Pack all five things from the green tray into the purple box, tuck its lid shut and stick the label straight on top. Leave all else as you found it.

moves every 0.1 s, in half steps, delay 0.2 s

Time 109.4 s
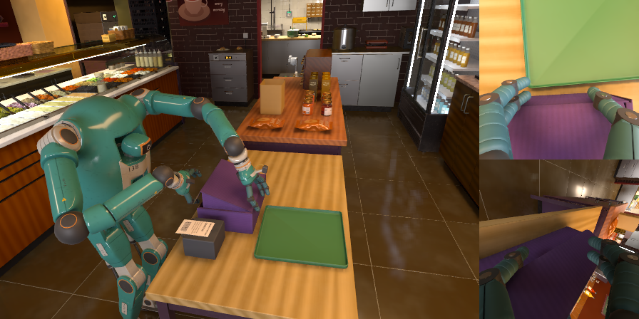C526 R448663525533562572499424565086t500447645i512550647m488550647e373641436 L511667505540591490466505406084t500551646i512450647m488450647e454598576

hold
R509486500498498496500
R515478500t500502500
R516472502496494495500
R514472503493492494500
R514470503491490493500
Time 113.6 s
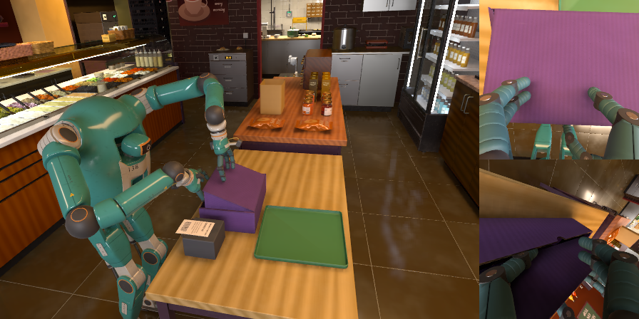C526 R458662522537563569476435572055t500461645i512533647m488533647e378640438 L479649530514599497478500402085t500552645i512450647m488449646e460580604

R486460473504504500500t500512500i500495500m500495500 L494518501
R486456458506510499500t500511500i500495500m500495500 L492520501
R488452442509518500500t500502499i500496499m500496499 L492526501500500504500m500500501
R486456432513524505500t500504498i500493498m500492498 L494532501501500508500
R485470435514528507500t500506498i500492498m500492498 L494532501502498510500m500501501
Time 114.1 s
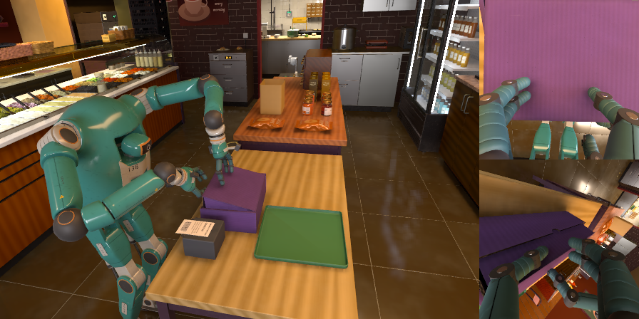C526 R455652513544557570482430569025t500478645i512520647m488520647e370635432 L477654530513599497478500402085t500552645i512450647m488449646e461582604

R486484443512530508500 L494530501501498508500
R486496452511532510500t500497501i500503501m500503501 L494528502501500506500
R486500454509534511500t500498502i500506502m500506502e453478481 L494526502501500506500e501510497
R487502455509534511500t500498502e453476483 L494524501501500506500m500501500
R485506456511532510500 L496522500500500504500
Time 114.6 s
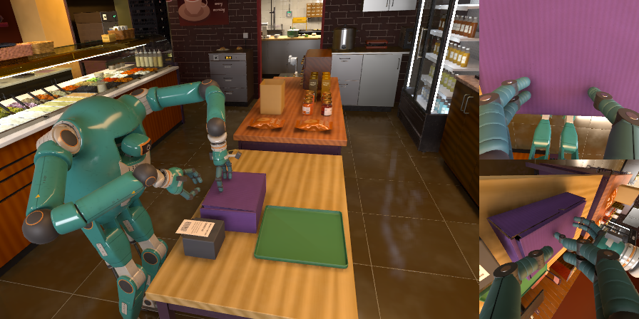C526 R452648498558554561507422562020t500480645i512516646m488516646e355630425 L476662530506600500478501402085t500552645i512450647m488449647e461586602

R484510459512532508500i500501500m500501500 L498516501499500503500
R481514462512532508500
R479518466513532505500 Lm500501500
R478520468516532502500
R475524472517532499500 Lt500501501
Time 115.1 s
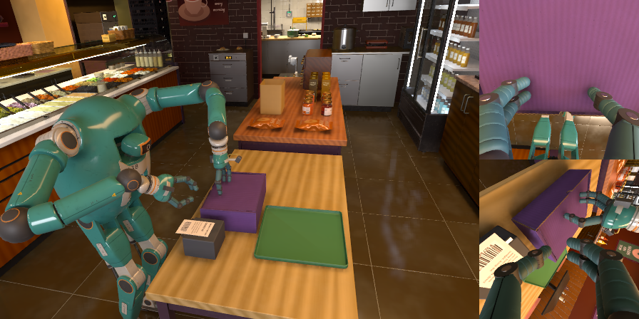C526 R447651487570553547530417548022t500480646i512519647m488519647e341628423 L475664530504600499478500402085t500551645i512450647m488449647e461587602

R473528477518530497500
R471532482519530494500
R469534483519528494500
R469536485521528493500 Li500499500
R468538488520528491500
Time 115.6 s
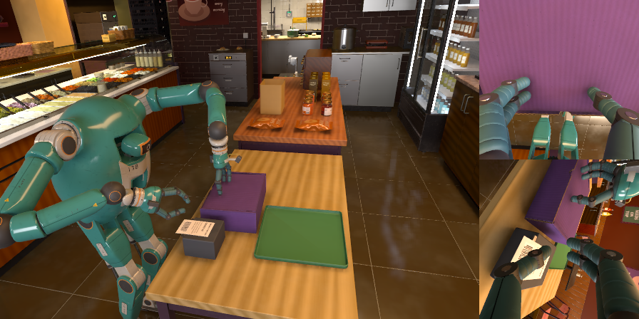C526 R440658481583544534538410523022t500480646i512519647m488519647e324640430 L475664530504600499478500402084t500551646i512450646m488449647e462587602

R467538490519528489500
R467540490519528489500
R470536491518524490500
R475528493512520493500
R488516497507512497500 Lt500502500m500502500
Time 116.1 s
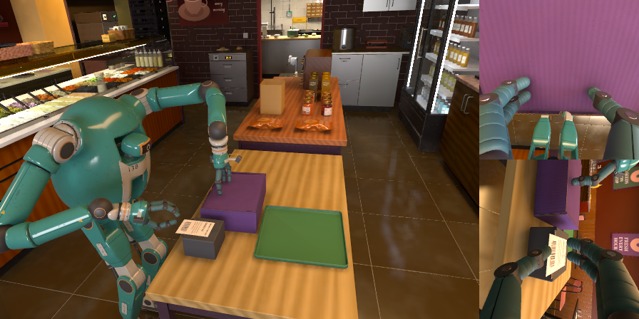C526 R432667477593532520533406499022t500480646i512519647m488519647e304658451 L475664530504600499478500402084t500551646i512450646m488449647e462587602

hold
hold
hold
R500500500
R502500499t500504500i500496500m500496500 Lt500502499
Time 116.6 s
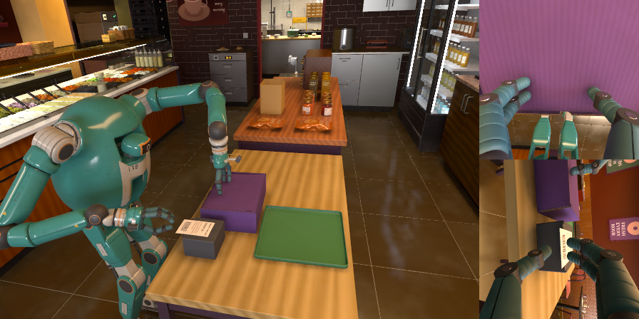C526 R429670477595529515530405492022t500480646i512519647m488519647e301661457 L475664530504600499478500402085t500551646i512450646m488449646e462587603

R515506495t500503499i500498499m500498499
R530510494t500503500i500497500m500497500
R538512492t500502499 Li500498501
R535510491t500505498i500496499m500496499
R531506491t500501500i500499500m500499500 Lt500501501
R525502493t500503499i500498499m500498499
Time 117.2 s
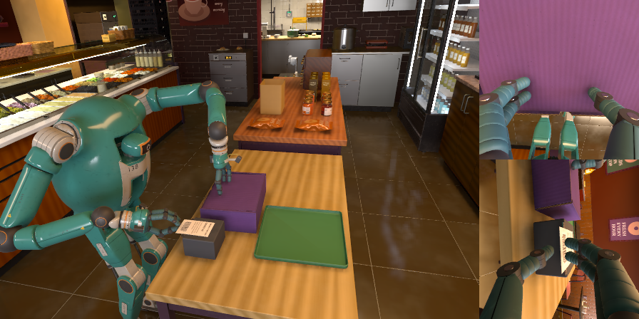C526 R436672475595529515530405492013t500485644i512515646m488515646e308663455 L475664530504600499478500402085t500552645i512450646m488450646e461587602

Rt500499501i500500501m500500501 Lm500500501
Rt500498501i500501501m500501501 Lm500499500
R502500499
hold
Rt500503501i500495500m500495500 Lm500499500
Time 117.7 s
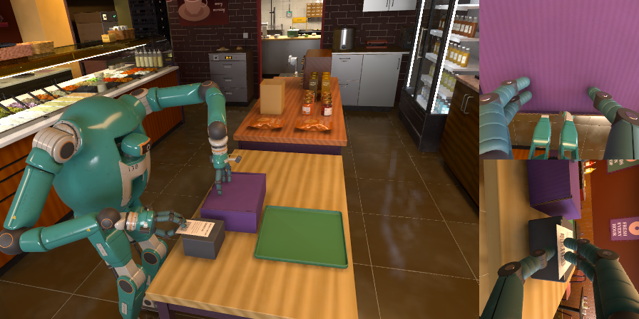C526 R439672474594529515530405492014t500484645i512515647m488515647e311664454 L475664530504600499478500402085t500551646i512449647m488450647e461587602

Rt500504500i500494500
R500500500t500505500m500494500
Rt500506500i500494500m500494500 Li500499500
Rt500505500i500494500m500499500
Rt500505500m500500499
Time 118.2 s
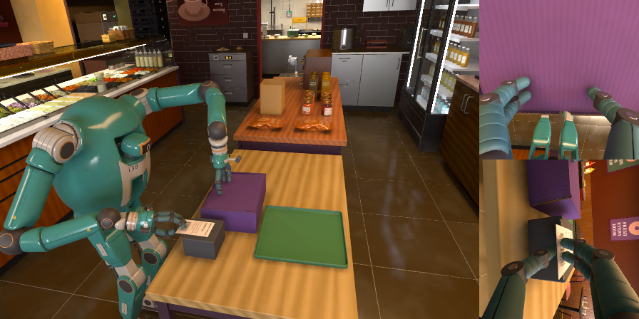C526 R439672474595529515530405492003t500489646i512509647m488510647e311664454 L475664530504600499478500402085t500552646i512449647m488450647e461587602

Rt500501499i500499499m500496498
hold
Rm500496499
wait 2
R504486498 L501494502t500492500i500508500m500508500
R508470499 L502476506t500488500i500512500m500512500
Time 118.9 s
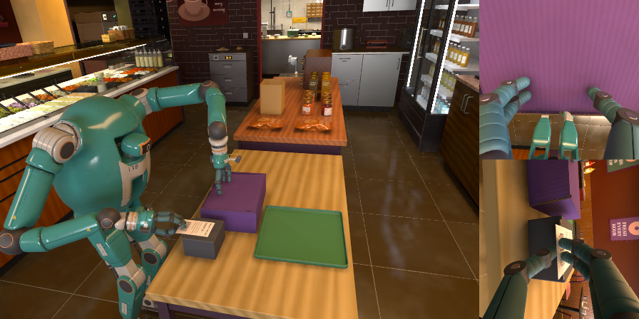C526 R439672474594529515531405492000t500491645i512507647m488510647e311664454 L475664530504600499478500402085t500552646i512449647m488450647e461587602

R514456496m500498500 L518458521499498494500i500512500m500512500
R517452495499500498500m500499500 L535454540497498488500t500493500i500512500m500512500
R522450495m500499500 L546462556495498485500t500496500i500512500m500512500
R530450494 L552474565497500482500t500492500i500512500m500512500
R540448496501498502500 L552480565497498482500t500488500i500512500m500512500
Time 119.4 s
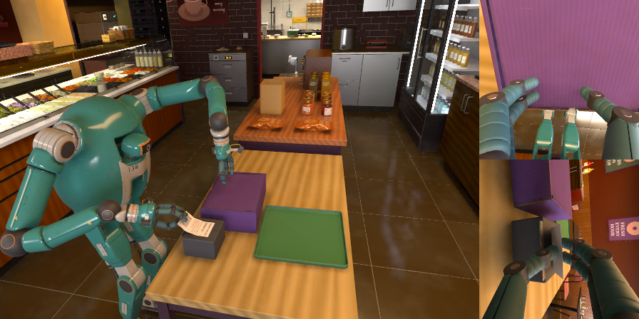C526 R444660473595529515530405493000t500491645i512508647m488507647e317663450 L483654540513599497479500402054t500539646i512468647m488468647e461582611

R548446501502496504500 L547482558497498482500t500488500i500512500m500512500
R560446509501492506500 L534486544498500486500t500487500i500507500m500505500
R566448517501490506500 L524492529499500492500t500489500i500506500m500506500
R568454531501490508500 L513496514t500494500i500504500
R565460550503492507500 Lt500494498i500505499m500506499
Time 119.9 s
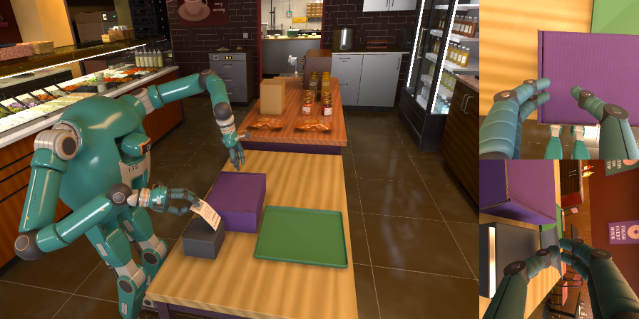C526 R457647475593532520534406494000t500491645i512507647m488507647e339659441 L492650551525597495480500402025t500522646i512480647m488479647e459578625

R555474572502496506500 Lt500482493i500515495m500515495
R543490588500500504500 Lt500499500i500501500m500501500
R537500600500502504500 Li500497501m500497501
R534502603
R532504604501504502500
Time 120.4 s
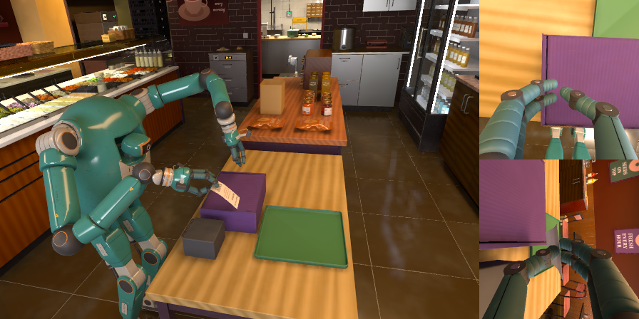C526 R471641495590537523539408494000t500491645i512507647m488507647e365660449 L493650552525597495480500402011t500514644i512486646m488486646e459578625

R529506603502504504500
R528506599
R526506591499502503500
R521504569
R513502545501502502500
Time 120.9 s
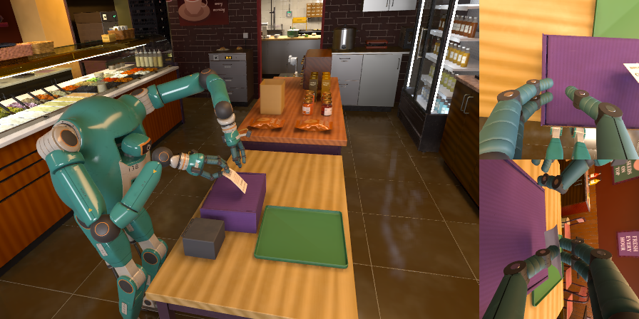C526 R479642521590539521541409492000t500491645i512507647m488507647e383665469 L493650552525597495480500402017t500518645i512483646m488484646e459578625

R505502522
hold
hold
hold
hold
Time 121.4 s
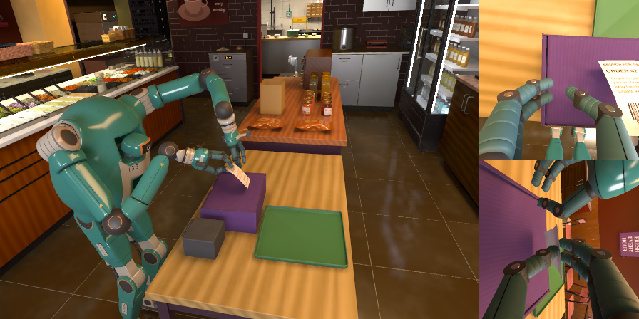C526 R481643527590539520542409491000t500491645i512507647m488507647e386665474 L493650552525597495480500402017t500518645i512483646m488484646e459578625

R501516497502502499500 L503500497500498500500
R502532495504506498500 L507502491500494500500
R502534495506506499500 L511502480502486504500
R503528497506504499500 L516502467501480506500
R501520497504504500500 L523504447498476512500
R497518499 L523510433498474516500
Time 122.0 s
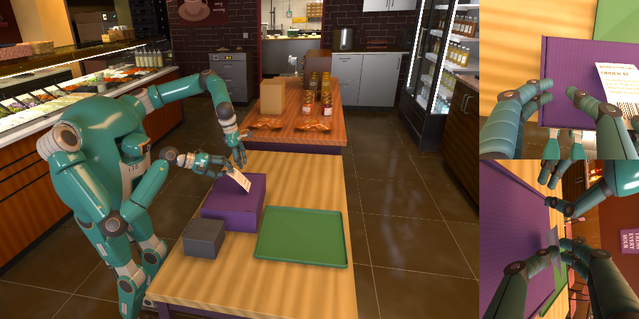C526 R481649526591538518541410487000t500491645i512507647m488507647e382668475 L495650548523597497489500401017t500518645i512483646m488484646e460579619

R491518500500502504500 L518516425497474519500
R487522501501500508500 L512518427495478519500
R484526503503500512500 L507518440496484515500
R482532503504500514500 L503520457496488511500
R485534505502500514500 L500522470496488506500
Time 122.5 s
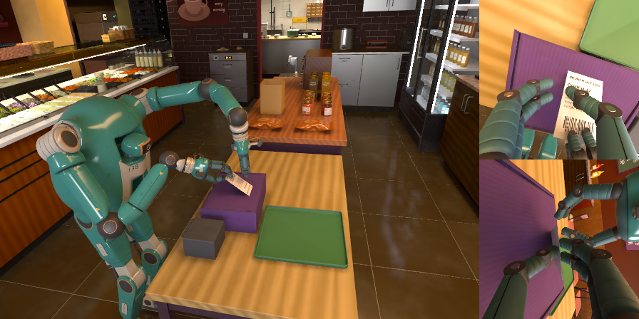C526 R479654526589541518544412485000t500491645i512507647m488507647e379670476 L499653531508600498509497400017t500518645i512483646m488484646e461587597

R489532505501500513500 L499526477499490503500
R493526503502500510500 L497528482500490500500
R494518501 L495530485499490498500
R497510499502500504500 L494528487499492498500
R497508499 L495526489502494499500
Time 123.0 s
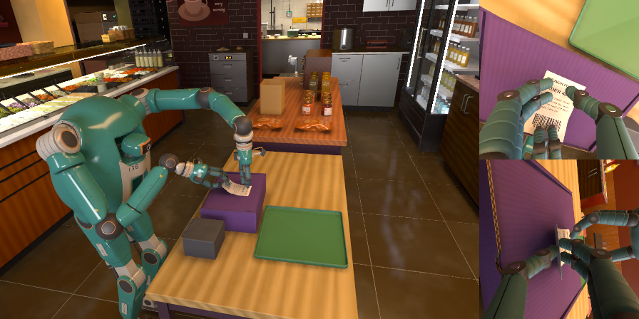C526 R476662527584550519553417483000t500491645i512507647m488507647e377672477 L498660524504600497519496402017t500518645i512483646m488484646e460593590

R500504500501500502500 L499516492510496502500
R500504500 L499512494515498504500
L498512496508500503500
L496512502498500501500t500503502
Lt500505502
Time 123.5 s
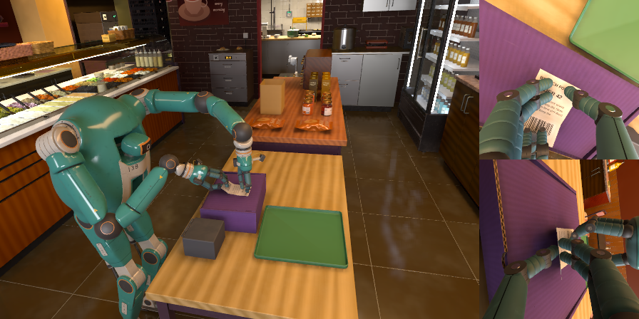C526 R475663527583552519555418482000t500492645i512507646m488507647e377672477 L498663521503600503524502403015t500515644i512483646m488483646e457595583

Lt500505502
Lt500505502
Lt500506503
hold
Rm500499500 Lt500507503m500499501
Rt500499500i500501500m500501500 L498512501
Rt500497500i500503500m500502500 Lt500508503m500499500
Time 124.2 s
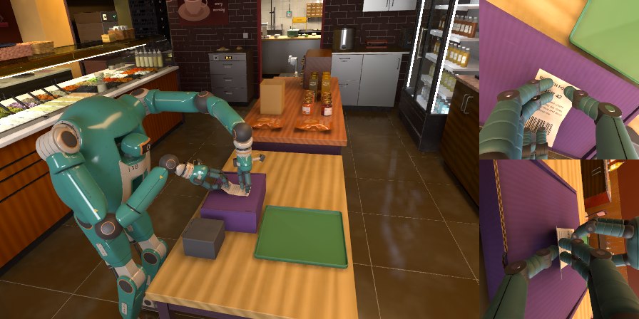C526 R475663527583552519555418482000t500492645i512507646m488508647e377672477 L498663522503600501524500403015t500515644i512483646m488483646e458595585

Rt500496500i500504500m500504500
Rt500494500i500505500m500505500 Lt500509503
Rt500491501i500506500m500506500
Rt500490501 Lt500510503
Rt500490501 Lt500510504
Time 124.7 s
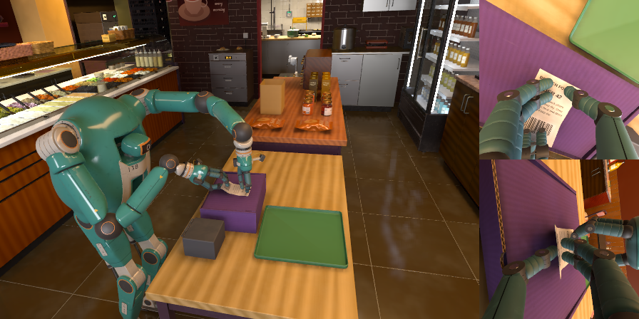C526 R476662527583552519555418482008t500488645i512513646m488513647e377671477 L498663522503600501524500403016t500516645i512483646m488483647e458595585

Rt500491501 Lt500510504
Lt500511504
R499508498t500494501
R501506497
Lt500512503
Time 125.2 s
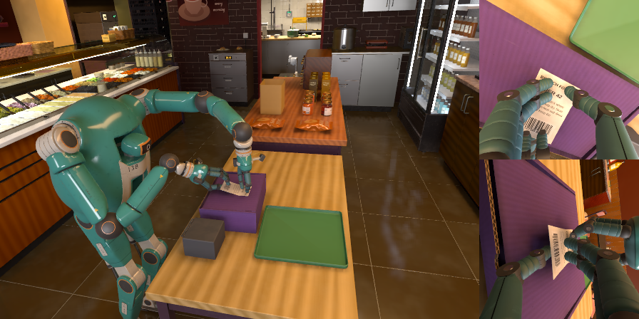C526 R476662527583552519555419482015t500483645i512515646m488515647e378671477 L498662522503600501524500403016t500517645i512483646m488483647e458594585

R501504497
R503502497
R501502497500500500500t500497501
R491500500501500508500t500498500 Lt500512504
R481500502503498518500t500499500
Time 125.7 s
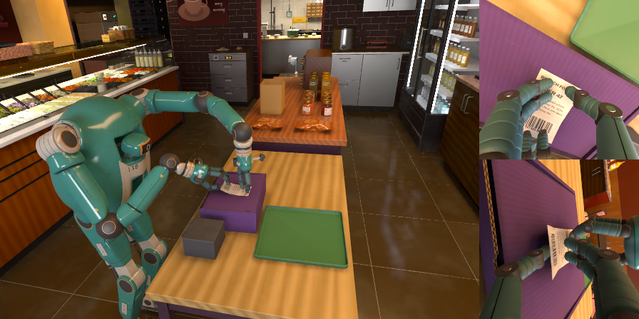C526 R476662527583552519555419482018t500480646i512515646m488515647e378671477 L498662522503600501524500403017t500517645i512483646m488483647e458594585

R476498506505498522500t500501500
R482498503504500520500t500504500
R490500502501500513500 Lt500512503
R497500499
Lt500511503
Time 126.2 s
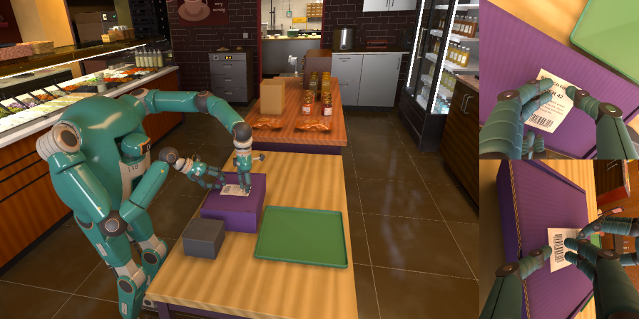C526 R471662528574564521568429480015t500483646i512515646m488515647e382669479 L498662522503600501524500403018t500518646i512483646m488483646e458594585

hold
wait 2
R504502498 Lt500510503
R504504498
hold
hold
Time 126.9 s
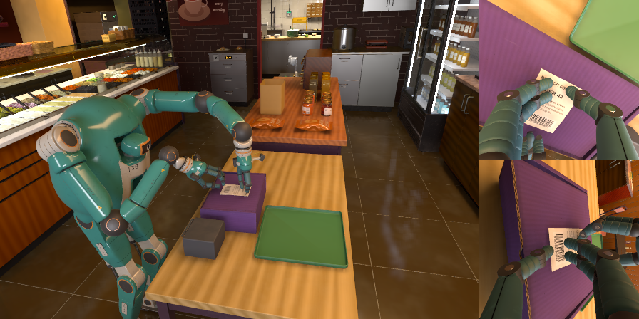C526 R471662528574564521568429481015t500483646i512515646m488515647e382669478 L498662522503600501524500403018t500518645i512483646m488483646e458594585

hold
R495488485501496502500t500492500i500508500m500508500 L497500499t500509502
R488472468501488502500t500484500i500516500m500516500 L494490501500502500500
R481458447500482500500t500479500i500522500m500522500e496478441 L477488503497502499500e507476525
R474452431500476500500 L460492509495500498500t500496499
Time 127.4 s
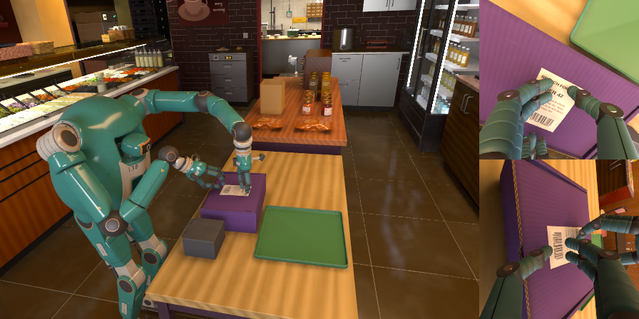C526 R469658524572565525569430484035t500473646i512525647m488525647e382668475 L497661522504600500523499403026t500526647i512483646m488483646e459594586

R470464415500476500500 L456504510496500500500t500493498
R471480403500478500500 L466516508496500502500t500493498
R472490396501480502500i500501500 L482524503498500501500
R475492397503480501500 L494522501t500498500
R475494402501482502500 L500514500510500502500
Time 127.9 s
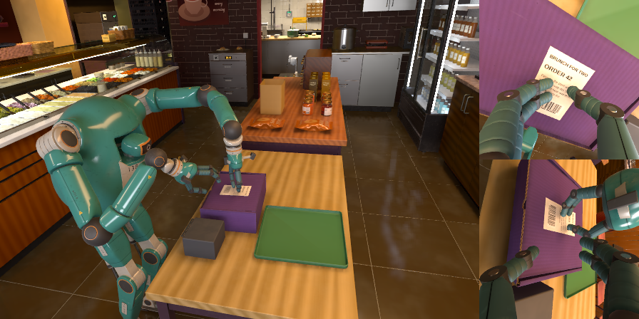C526 R462651502566565538571429497060t500461646i512538646m488538647e374662455 L489663524504600497523496403019t500519645i512483646m488483646e460590594

R477496412500484500500e460484458 L501514497518500505500t500497499i500502500m500502500
R483498431500488500500e473490473 L500514500515500504500t500493497i500505498m500505498
R491500454500492500500e484492483 L499512503t500500501i500499500m500501500
R496498480500496500500 L497500508t500502502i500498501m500499501
R500498496 L492486508501500502500i500497501
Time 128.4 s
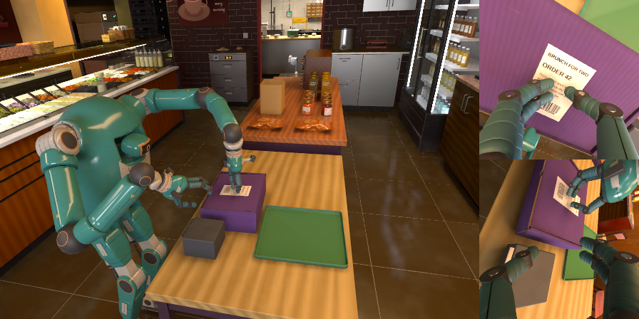C526 R457649481561564547570429506060t500461646i512538646m488538647e364658445 L489663523503600504523503403012t500515643i512486645m488485645e459591588

L475486509496500500500t500502502
R500500500 L460490509490500498500t500501500
L456504510490500498500t500500499
L466514508491500500500t500499499
L483522505
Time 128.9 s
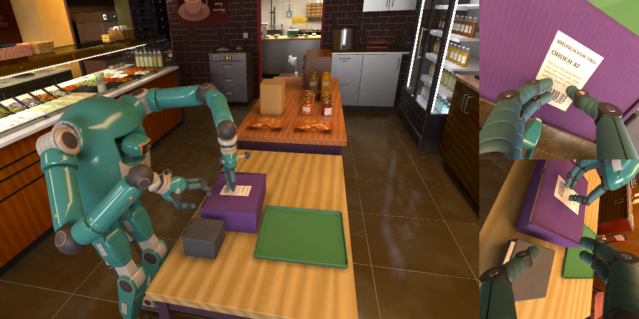C526 R457649481561564547570429507060t500461646i512538646m488538647e364657444 L481661525504600498523497403018t500519645i512483647m488483647e461587596

L494522502
L499514498510500502500
L499512498518500505500
L499512498515500504500m500499500
Lt500501501
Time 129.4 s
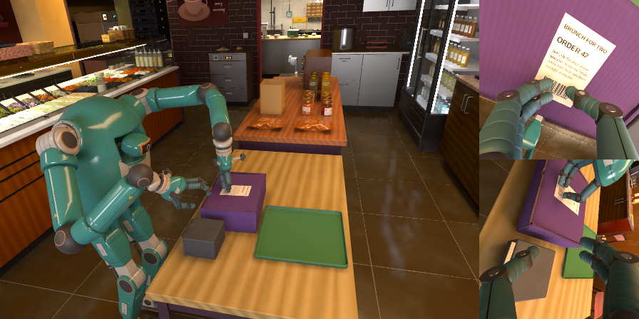C526 R457649481561564547570429507060t500461646i512538646m488538647e364657445 L479663525503600502524501403017t500517645i512483646m488483647e460589594

Lt500502502
Lt500503502
Lt500503502
hold
Lt500503502
R500498500 Lt500504502
hold
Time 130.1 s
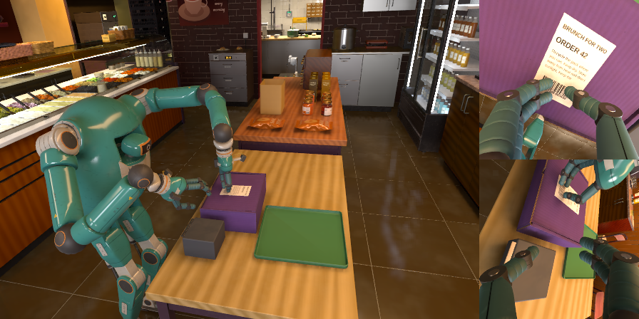C526 R457649481560564547570429507060t500461646i512538646m488538647e364657445 L479663525503600504524503403016t500516645i512483646m488483647e460589593

hold
Lt500505502
Lt500505503
L498502505t500515502i500491500m500492500
L500484504t500525501i500484500m500484500
L503464516499502498500t500527500
L509448542497502493500t500512499
